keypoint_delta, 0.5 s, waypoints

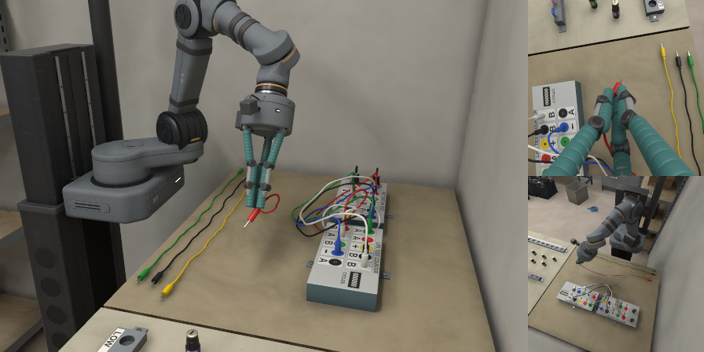R -13 364 802, -13 87 -48, -93 -27 -24, 8. Base. Camera 1340, 0 36 93, 100 -1 0

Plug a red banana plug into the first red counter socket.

R592470523556505527569527545
